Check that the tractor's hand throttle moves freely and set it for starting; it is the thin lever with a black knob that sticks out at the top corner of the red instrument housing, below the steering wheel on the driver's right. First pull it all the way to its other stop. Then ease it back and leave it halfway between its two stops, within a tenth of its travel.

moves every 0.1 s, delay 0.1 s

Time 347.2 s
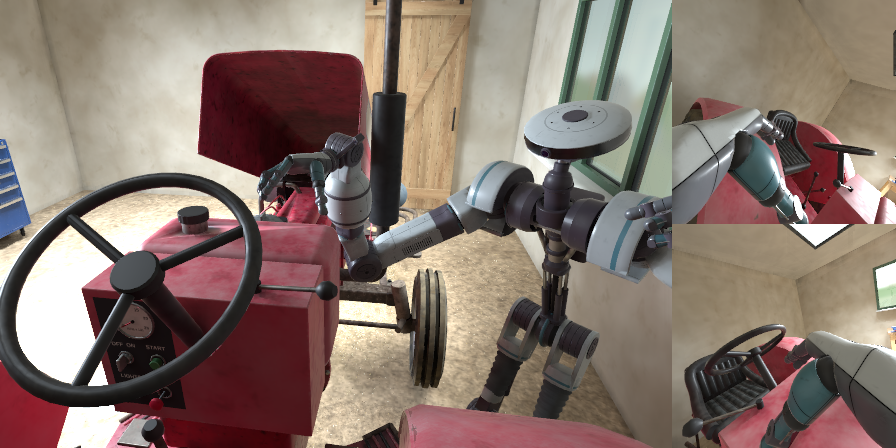C524 R475588485491558419409461483119t521486652i530630654m506630655e521675571 L618564400415545529541519589119t521513652i530370654m506370654e744636386

hold
L498505498t500497501i500503501m500504500
L494512496t500493501i500507501m500507500
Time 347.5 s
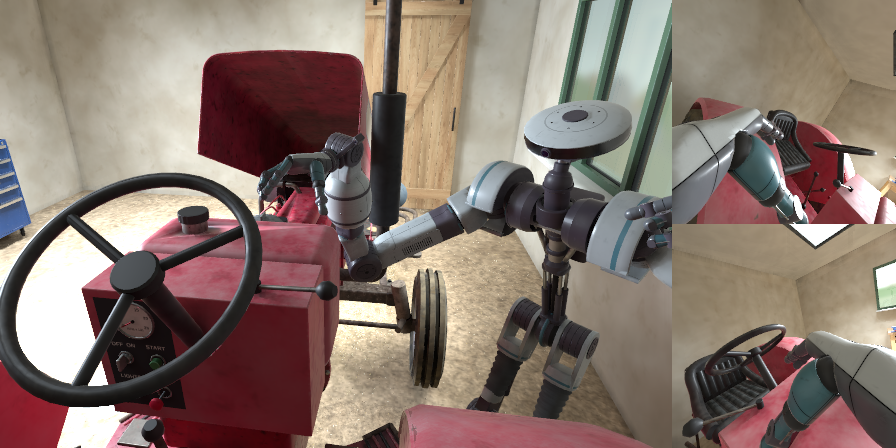C524 R475588485491558419409461483119t521486652i530630654m506630655e521675571 L618564400415545529541519589119t521513652i530370654m506370654e744636386

L487520493t500490501i500510501m500510500
L480526492500500499500t500489500i500510500m500511500
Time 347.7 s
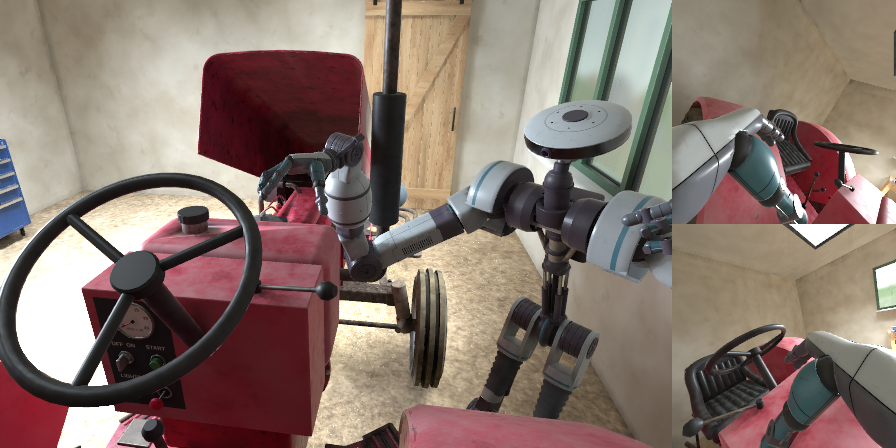C524 R475588485491558419409461483119t521486652i530630654m506630655e521675571 L616567399415545529541519589112t522508653i530376655m506375654e743639386

L471529493500499498500t500490500i500510500m500511500
L462527497500499498500t500490500i500510500m500511500
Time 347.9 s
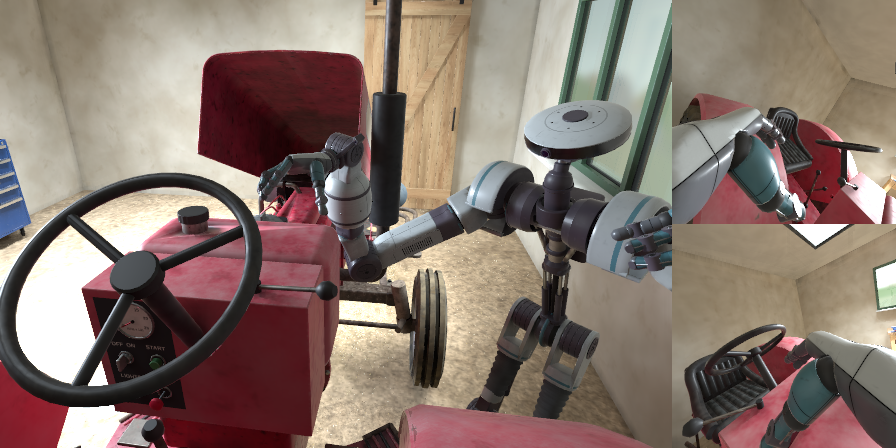C524 R475588485491558419409461483119t521486652i530630654m506630655e521675571 L611573397416545529541519589098t522501653i530383655m506382654e742642386

L464520501t500490500i500510500m500511500
L474511503499500499500t500489500i500510500m500511500e506470499
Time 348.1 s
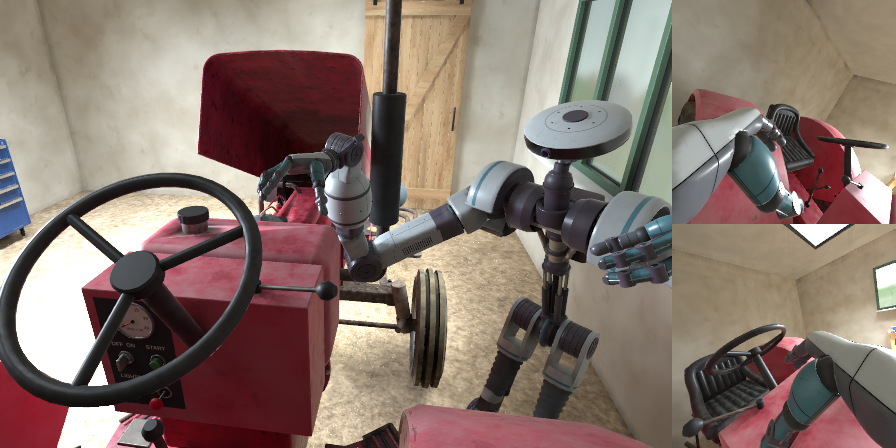C524 R475588485491558419409461483119t521486652i530630654m506630655e520675571 L602579397416547529541518590085t522495653i530390655m506389654e744638386

L482506503t500489500i500510500m500510500e496484496
L484504501500499500500t500494500i500503500m500502500e482501491
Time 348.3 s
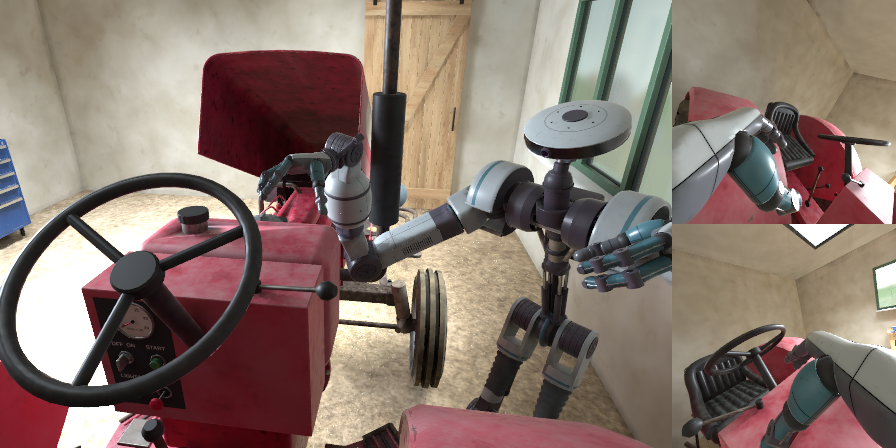C524 R475588485491558419409461483119t521486652i530630654m506630655e521675571 L598581397417548528541518589072t522489653i530396655m506396654e745631386

L483505501501499499500t500501500m500501500e471514487
L481503502t499500500i500501500m500502500
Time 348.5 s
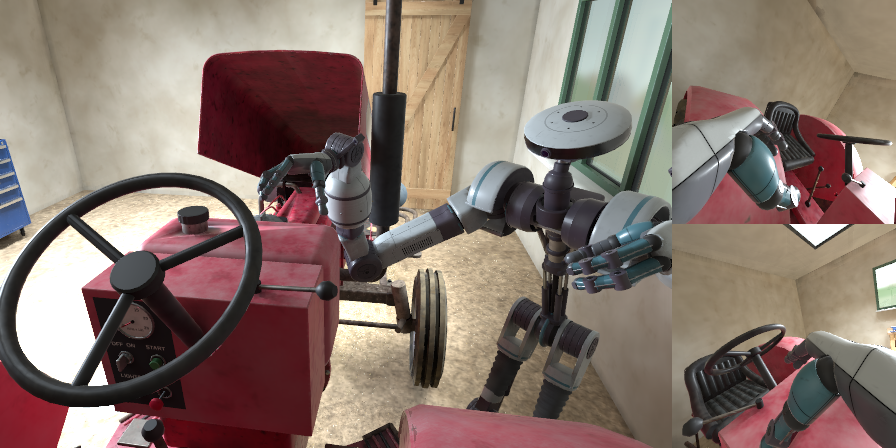C524 R475589485491558419409462483119t521486652i530630654m506630655e520675571 L594582398417548528540518590065t522484653i530399655m506398654e742631384

L475504505500499499500t500498500m500501500
L467505508500499498500t501488499i500508499m500504499
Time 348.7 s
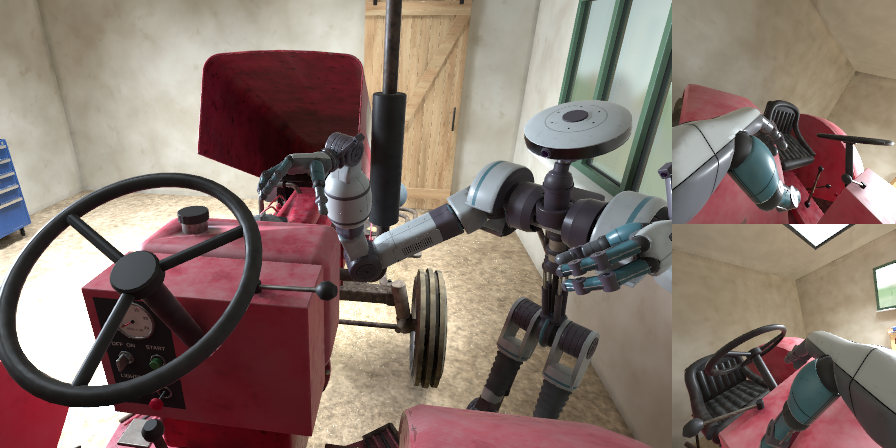C524 R475588485491558419409461483119t521486652i530630654m506630655e520675571 L590583398417549528540517590066t521486653i530399655m506400655e735634381

L460504510500499498500t500499500i500502500m500501500
L454504511500499497500t500501500
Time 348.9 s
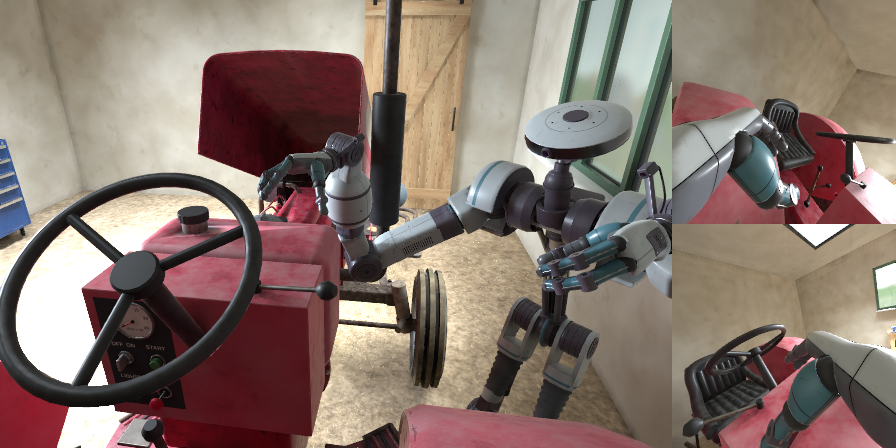C524 R475588485491558419409461483119t521486652i530630654m506630655e520675571 L580584400418550527540516590056t522479653i530404654m506402654e716639376

L451503512500499496500
L450501514500498496500
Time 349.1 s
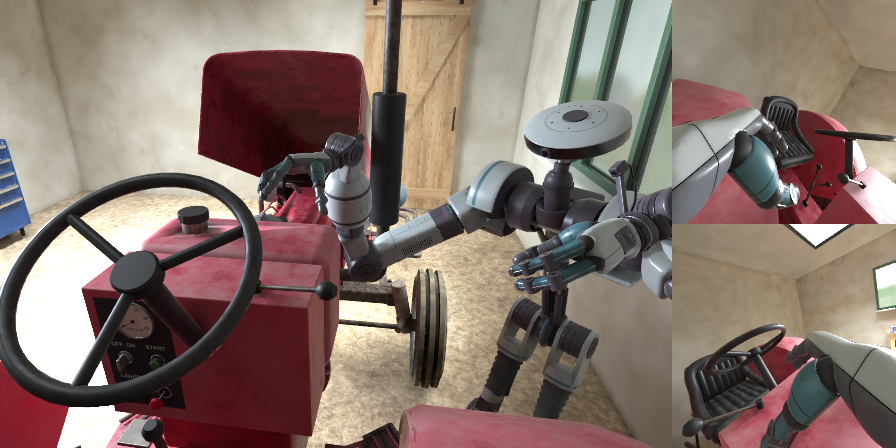C524 R475588485491558419409461483119t521486652i530630654m506630655e520675571 L573585402419552527540515590060t522482653i530402655m506401654e708640375

L450501515500498497500
L450502515499498496500
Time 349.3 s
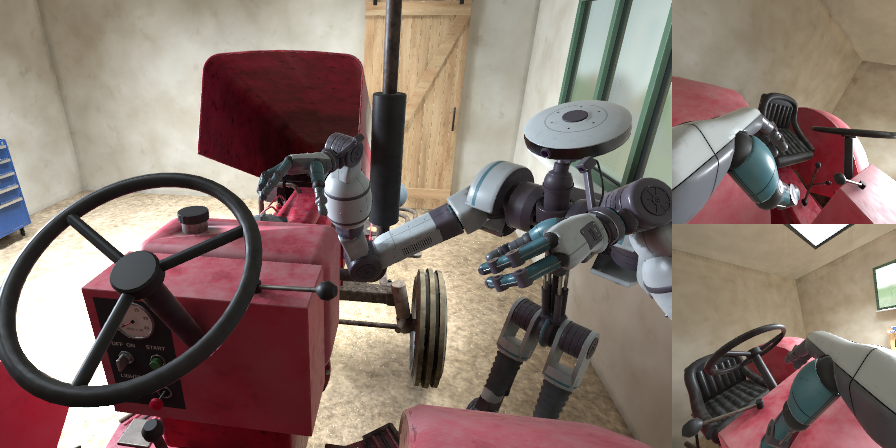C524 R475588485491558419409461483119t521486652i530630654m506630655e520675571 L559585406420555526539514591061t521483653i530402655m506401654e685640374

L450502514499498496500
L450503513500498496500
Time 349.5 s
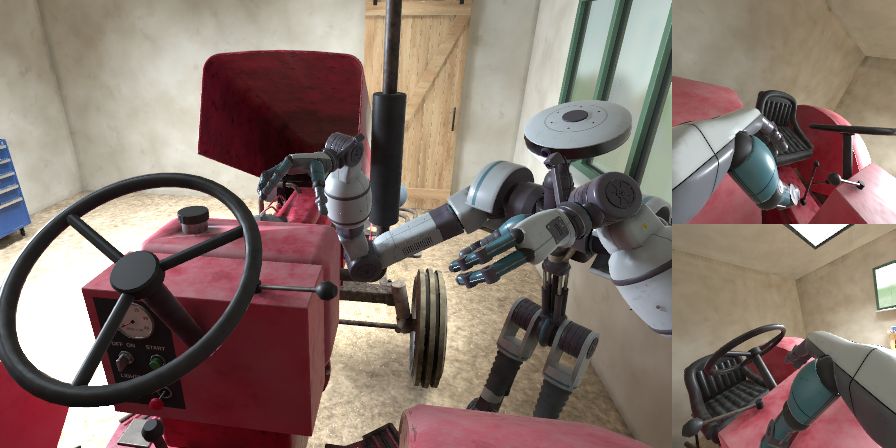C524 R475588485491558419409461483119t521486652i530630654m506630655e520675571 L551586408422557525539513591061t521483653i530402655m506401654e679640374

L450505513500498496500e448490509
L451507512500498495500e452488511
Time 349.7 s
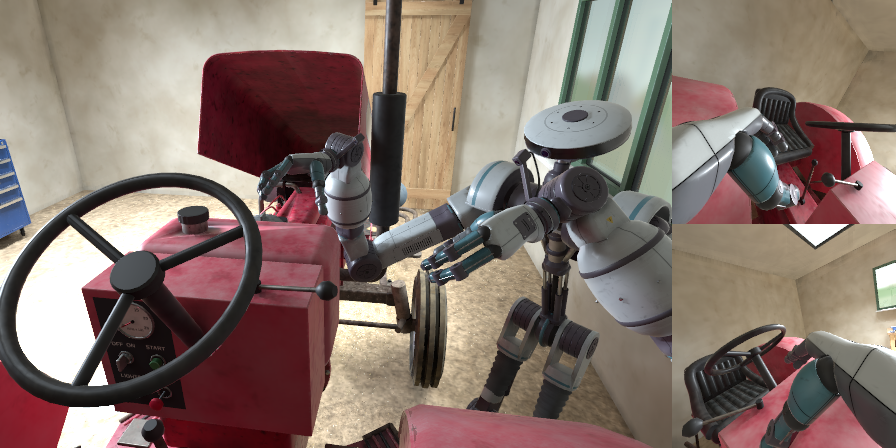C524 R475588485491558419409461483119t521486652i530630654m506630655e521675571 L540586411423560524538512592061t521483653i530402655m506401654e666638376

L451508512500498494500e457483511
L452511512500497494500e459483512
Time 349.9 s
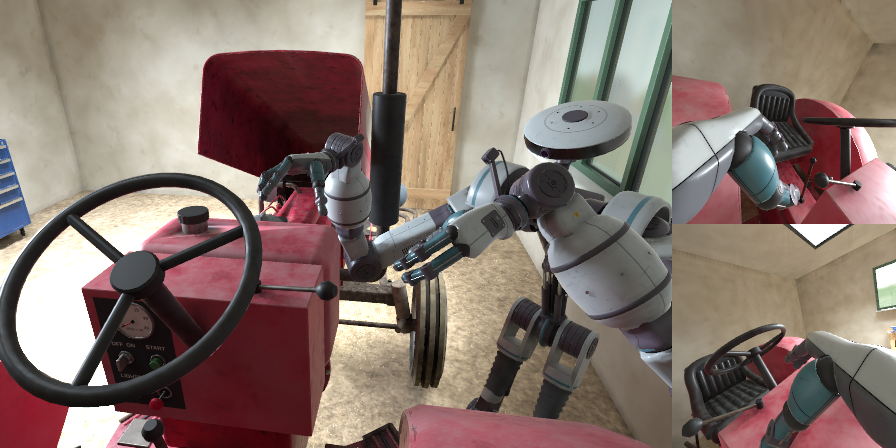C524 R475588485491558419409461483119t521486652i530630654m506630655e521675571 L527589414427564523537510592061t521483653i530402655m506401654e651633379

L454514511499497494500e460488514
L459518509500497494500e464494515
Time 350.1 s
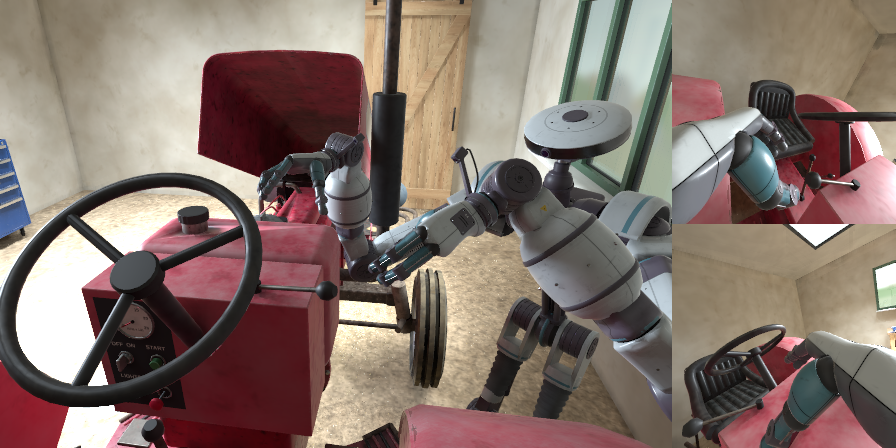C524 R475588485491558419409461483119t521486652i530630654m506630655e520675571 L520591416429567522536509593061t521483653i530402655m506401654e646631380

L467517506500497494500
L477516504500498495500
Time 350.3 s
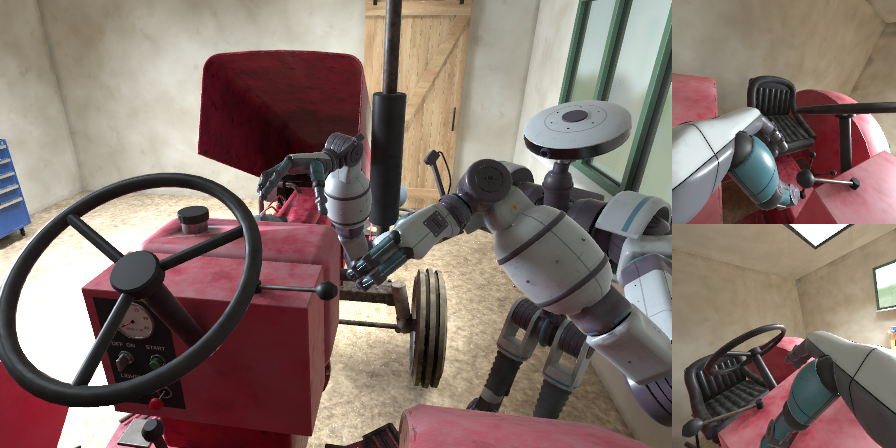C524 R474588485491558419409461483119t521486652i530630654m506630655e520675571 L511594418432570520535507594061t521483653i530402655m506401654e638630384

L487511503500498497500
L495505501
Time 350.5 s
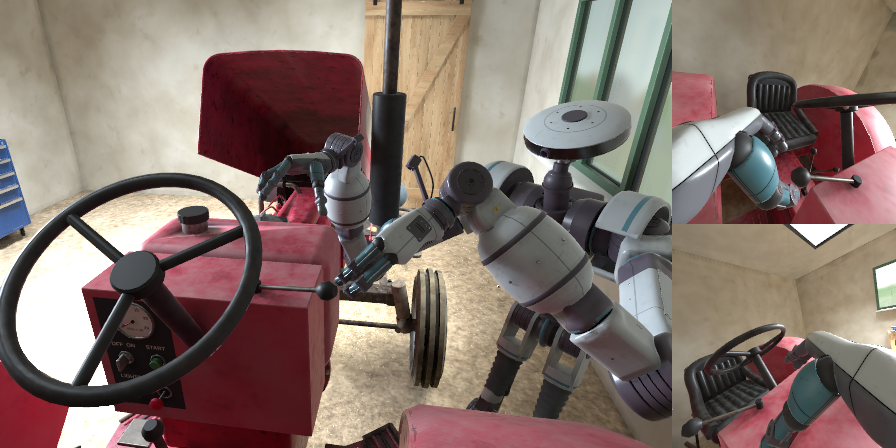C524 R474589485491558419409462483119t521486652i530630654m506630655e520675571 L507598419434573519534506594061t521483653i530402655m506401654e633629386

hold
hold
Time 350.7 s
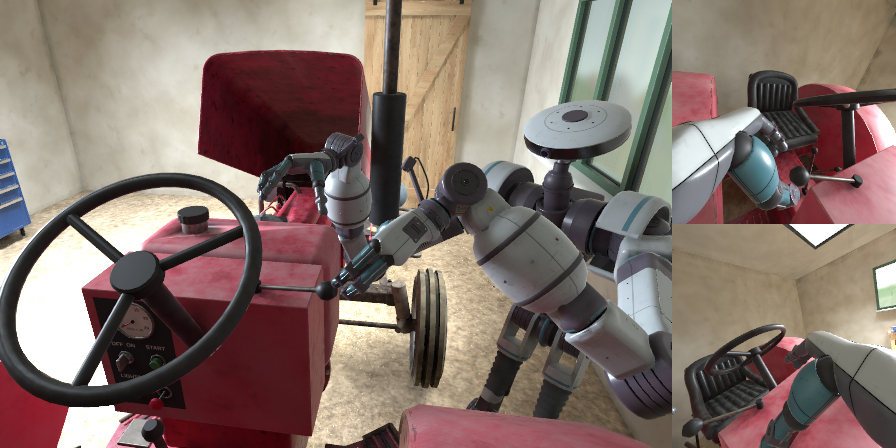C524 R475588485491558419409461483119t521486652i530630654m506630655e520675571 L506598419434573519533506594061t521483653i530402655m506401654e632629387

L500500500
Le502495498
Le509484494
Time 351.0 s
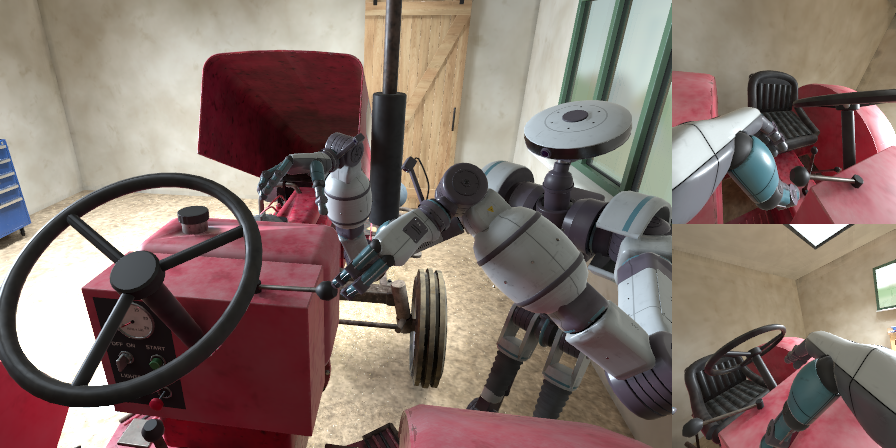C524 R475588485491558419409461483119t521486652i530630654m506630655e520675571 L506598419434573519533506594061t521483653i530402655m506401654e632629387

L500499500e514474491
L501498500499501500500e516469491
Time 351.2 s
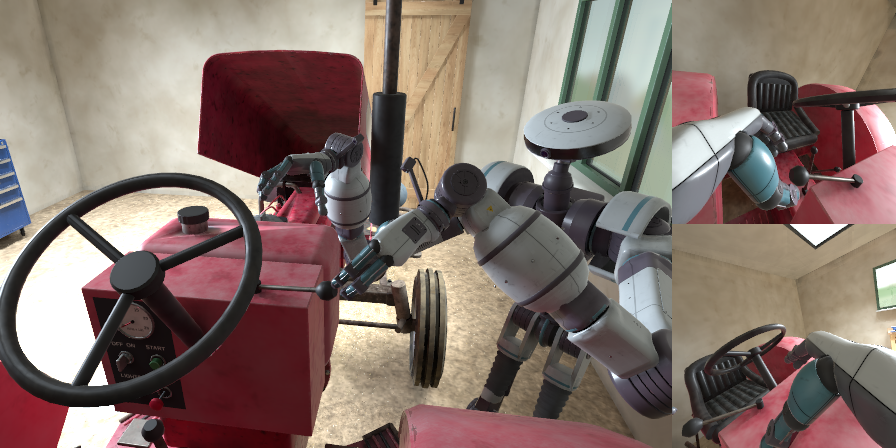C524 R474588485491558419409462483119t521486652i530630654m506630655e520675571 L506599419434573518533506594061t521483653i530402655m506401654e635623385

Le516470492
L500500500e516469493
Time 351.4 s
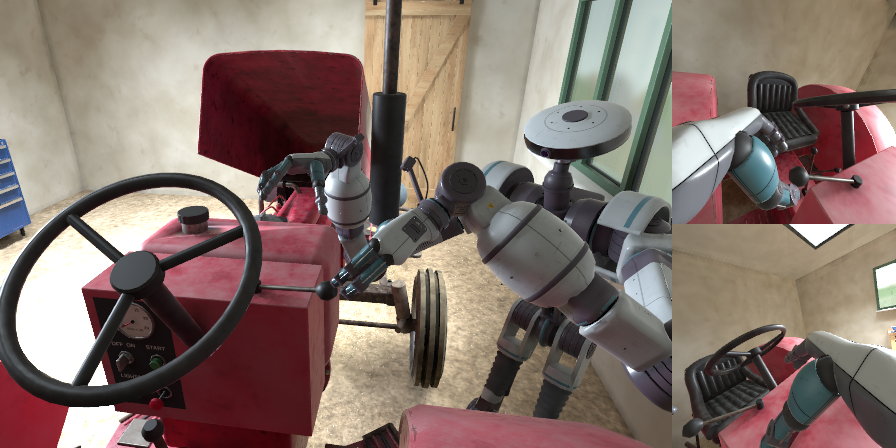C524 R475588485491558419409461483119t521486652i530630654m506630655e521675571 L506598419434573518533506594061t521483653i530402655m506401654e637620384

Le515468495
L500500500e514469496
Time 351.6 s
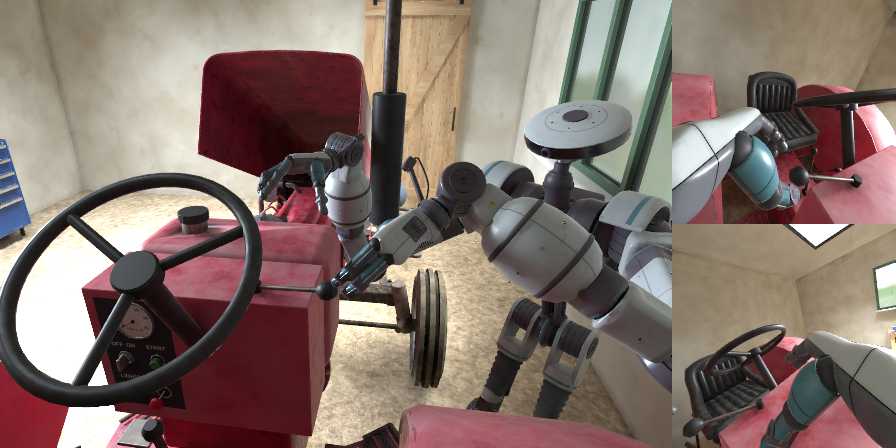C524 R475588485491558419409461483119t521486652i530630654m506630655e521675571 L506598419434573518533507594061t521483653i530402655m506401654e640613382

Le513469498
Le513469499
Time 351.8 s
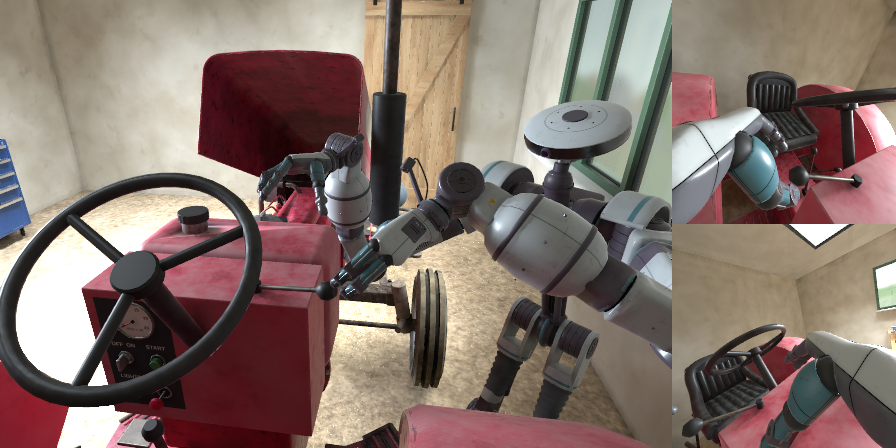C524 R474588485491558419409461483119t521486652i530630654m506630655e521675571 L506598419434573518533506594061t521483653i530402655m506401654e643606382

L500499501e512468501
Le510474501
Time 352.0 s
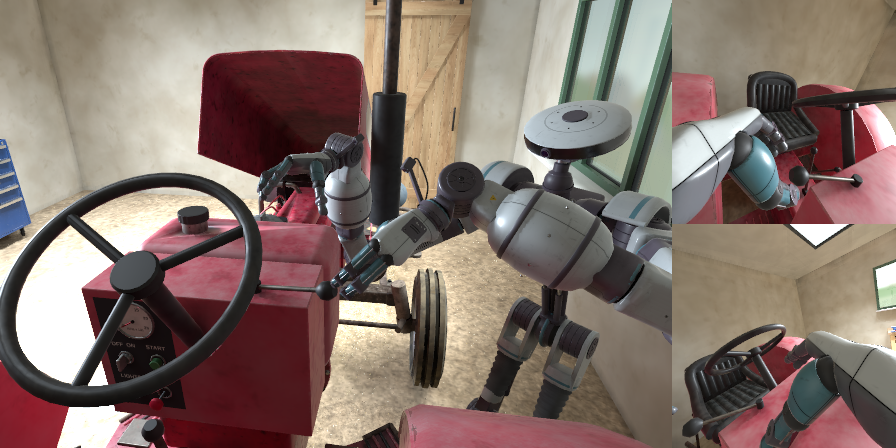C524 R475588485491558419409461483119t521486652i530630654m506630655e520675571 L506598419434573518533506594061t521483653i530402655m506401654e646600381

hold
hold
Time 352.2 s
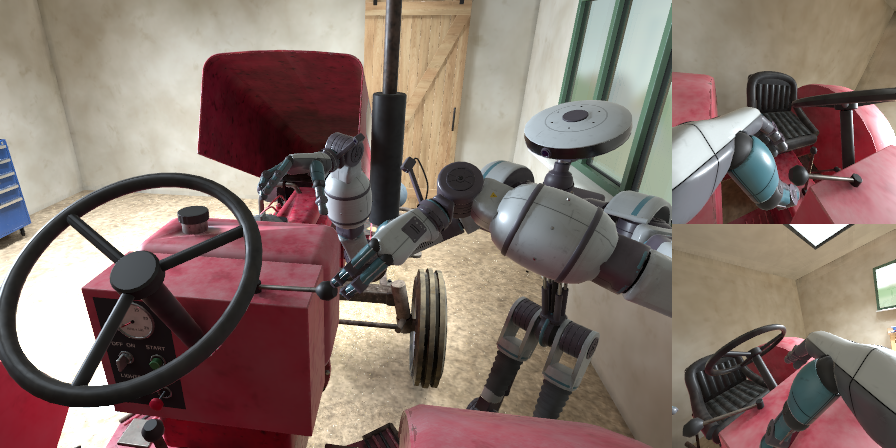C524 R475588485491558419409461483119t521486652i530630654m506630655e520675571 L506598419434573518533506594061t521483653i530402655m506401654e648593382

L500499499
hold
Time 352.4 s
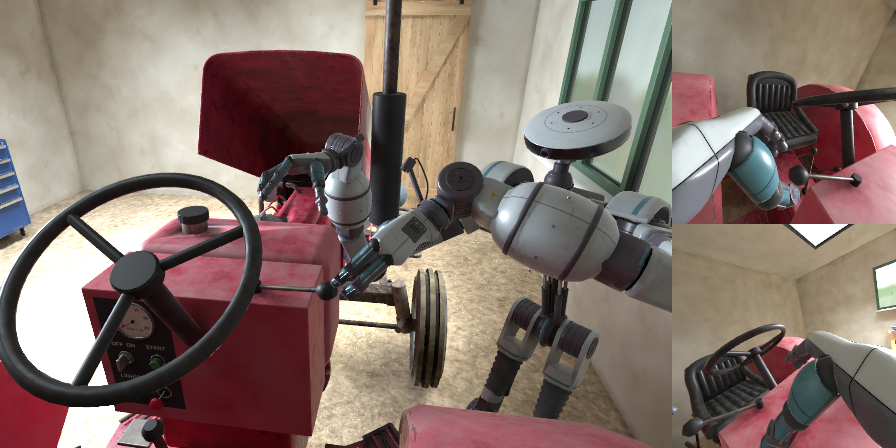C524 R475588485491558419409462483119t521486652i530630654m506630655e520675571 L506599419434573518533506594061t521483653i530402655m506401654e648593382

hold
L495506503t500498500i500503500m500502500
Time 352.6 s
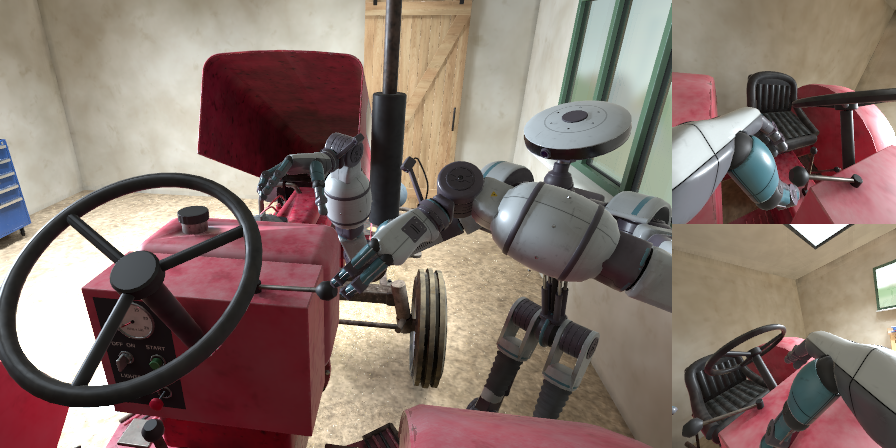C524 R475588485491558419409461483119t521486652i530630654m506630655e520675571 L506598418434573518533506594061t521483653i530402655m506401654e648593382

L489513504t500495500i500506500m500505500
L484519504m500505500
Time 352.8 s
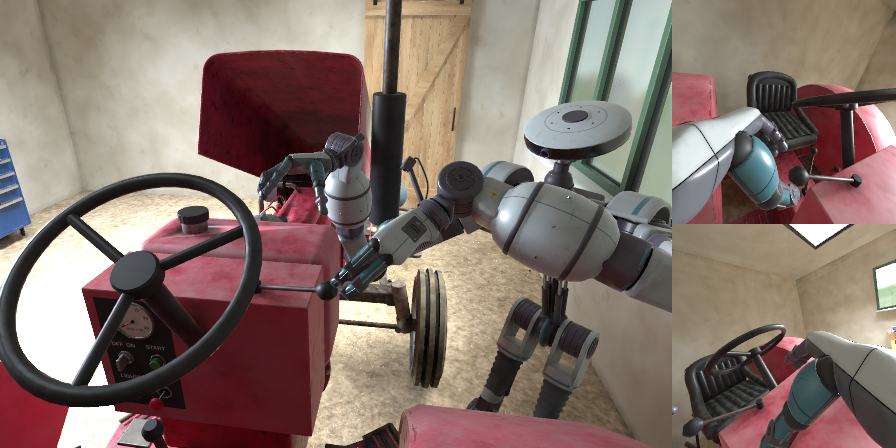C524 R475588485491558419409461483119t521486652i530630654m506630655e520675571 L505599419434573518533506594060t521483653i530402655m506401654e647594382

L483518504t500496500i500506500m500505500e488505504
L486516504t500496500i500506500m500505500
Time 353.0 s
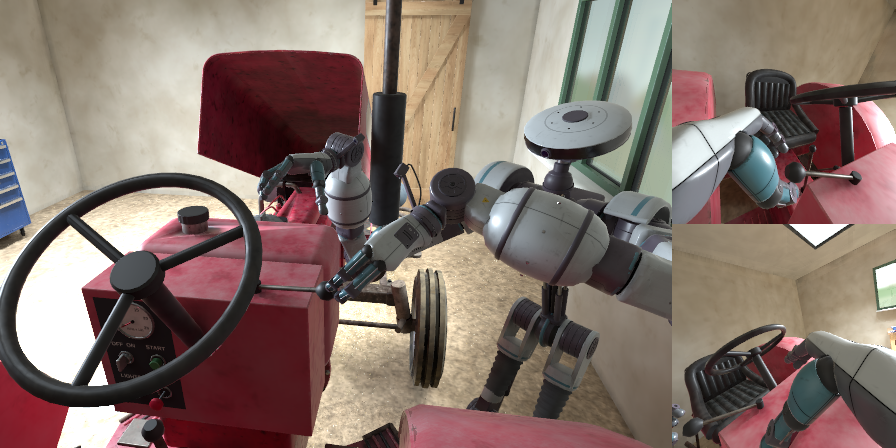C524 R475588485491558419409461483119t521486652i530630654m506630655e520675571 L502603420434573518533506594053t522479653i530407655m506405654e645596383

L491511504i500506500m500505500
L495508502t500496500i500506500m500505500
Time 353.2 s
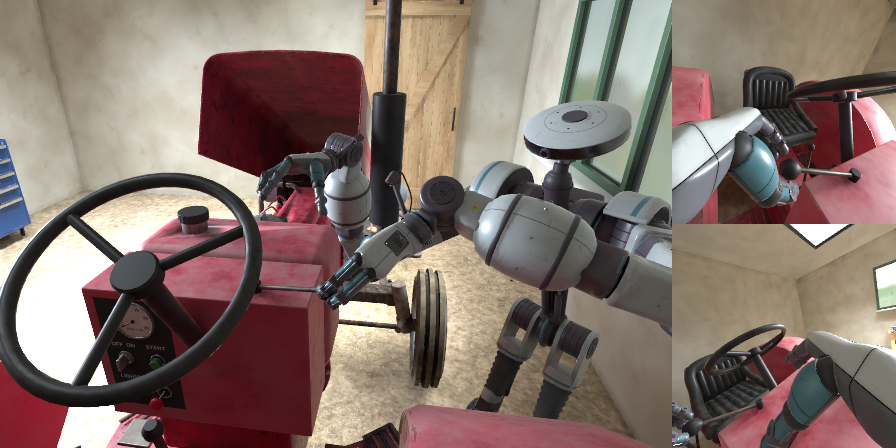C524 R474588485491558419409462483119t521486652i530630654m506630655e520675571 L499606421434573518533506594048t522477653i530410655m506408654e642596383

L496504501t500496500i500506500m500505500
L497503501t500496500i500501500m500505500
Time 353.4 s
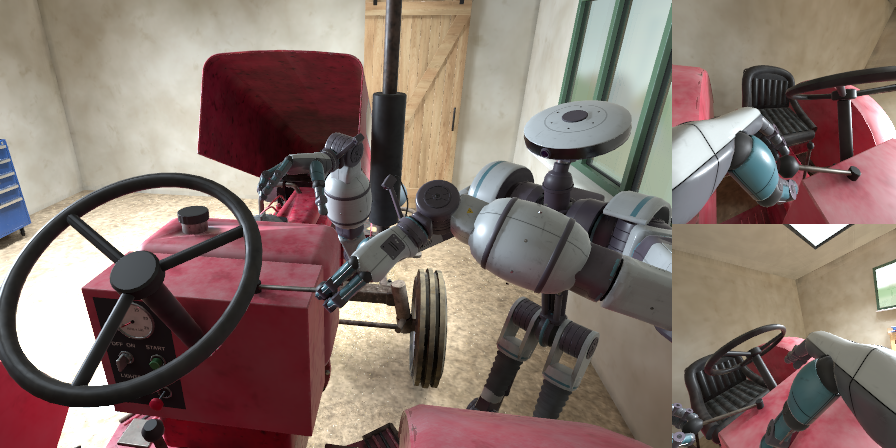C524 R475588485491558419409461483119t521486652i530630654m506630655e520675571 L497608421434573518533506594042t522475653i530413655m506411654e641597384

L498503501t500496500m500505500
L499502501t500496500m500505500
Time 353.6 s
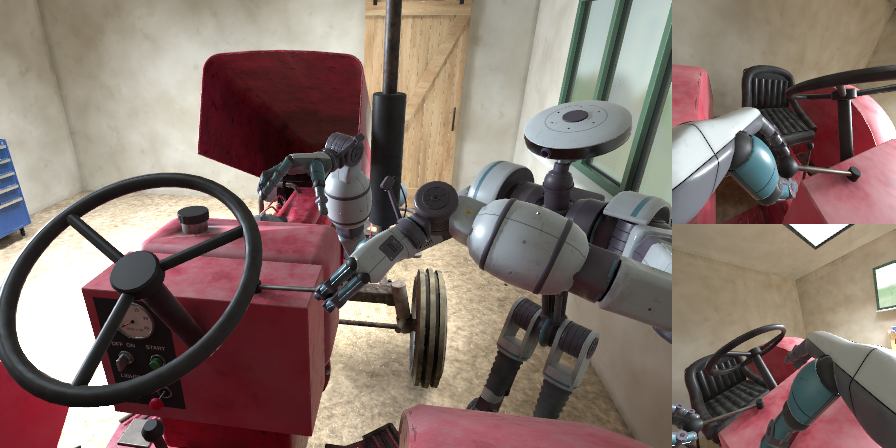C524 R475588485491558419409461483119t521486652i530630654m506630655e520675571 L497609421434573518533506594037t522473653i530415655m506414654e640598384

L499501501t499496500m500505500
Lt499495500m500505500
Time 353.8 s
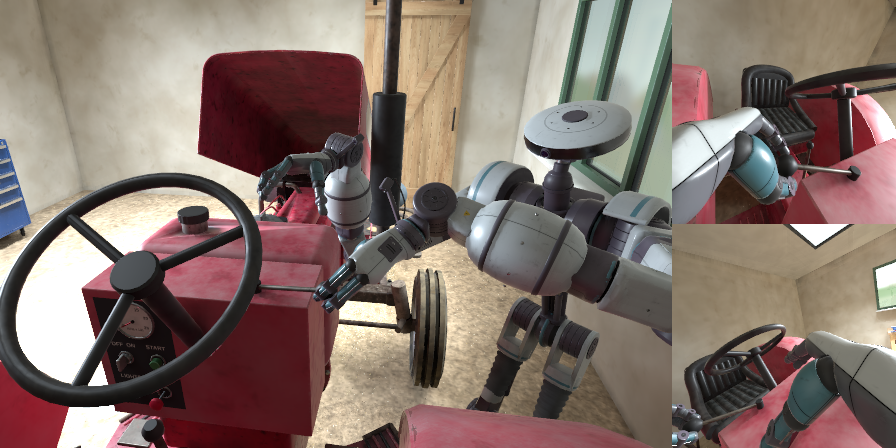C524 R474588485491558419409462483119t521486652i530630654m506630655e520675571 L496609421434573518533506594034t522470653i530414655m506417654e640598384

L499501500t500495500m499500500
Lt500497499i500505499m500502499
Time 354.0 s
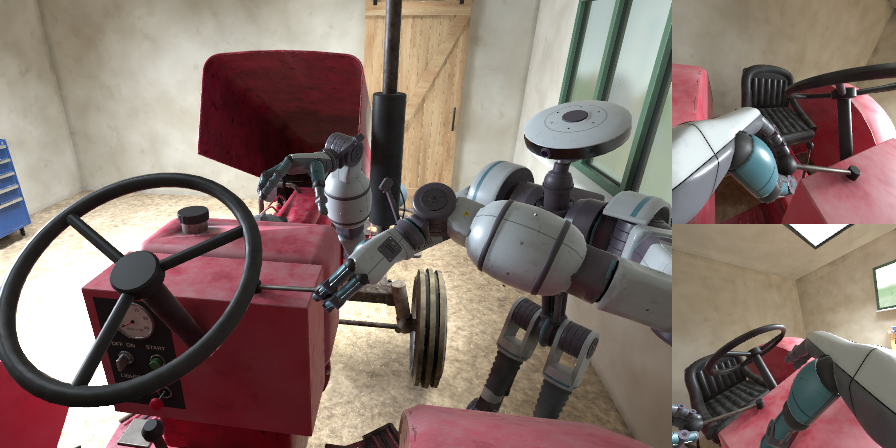C524 R475588485491558419409461483119t521486652i530630654m506630655e520675571 L496609421434573518533506594031t521468653i530414655m506420655e640598384

Lt501488497i500511497m500504498
Lt502480494i500516496m501508497
Lt502483496i500512497m500506498
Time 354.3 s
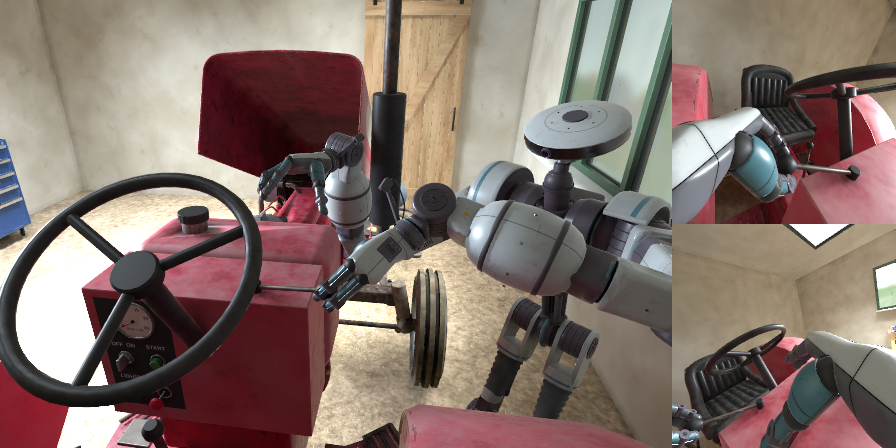C524 R475588485491558419409461483119t521486652i530630654m506630655e520675571 L496610421434573518533506594027t521467653i530416654m506421654e640598384

L500500499
L497500495501502502500
L494501488503505504500
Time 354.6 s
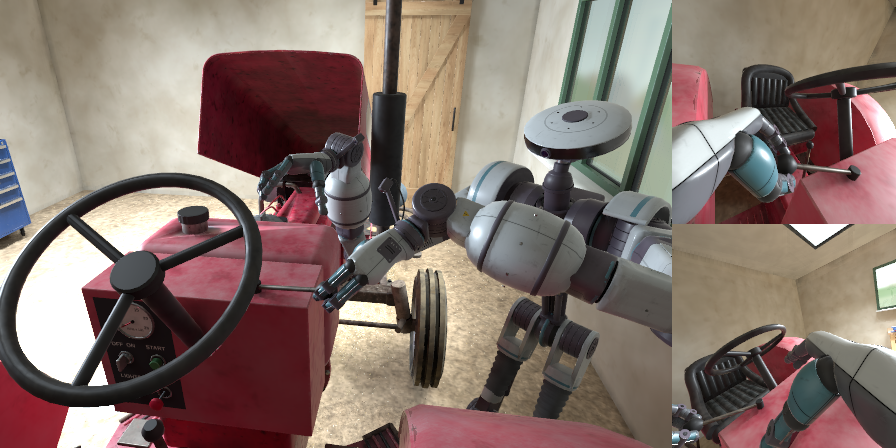C524 R475588485491558419409461483119t521486652i530630654m506630655e520675571 L496610421434573519533506594027t521467653i530417654m505422654e640599384

L490502480504507507500t502480495i499512497e514516491
L485502473505509510500t502477494i499513497m501504499e516520491
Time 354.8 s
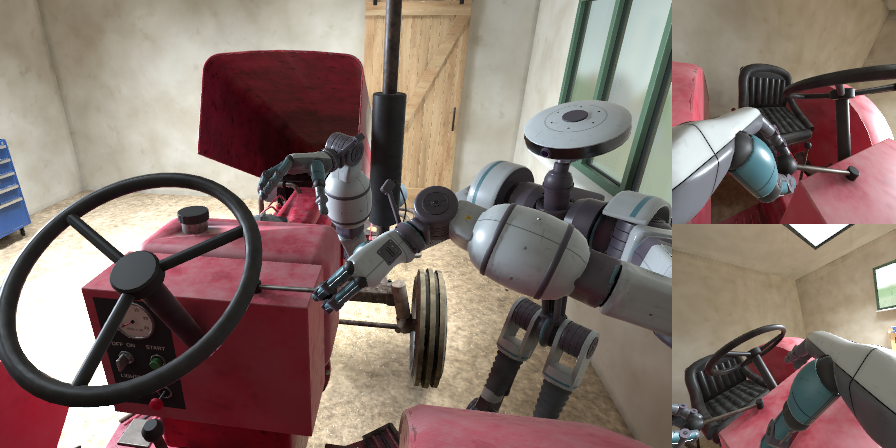C524 R475588486491558419409461483119t521486652i530630654m506630655e520675571 L495610420433571522536505593027t521468653i530417654m505423653e641600383

L480503470507511511500t503474493i499515496m501505499e515524491
L477504470508512512500e510525494
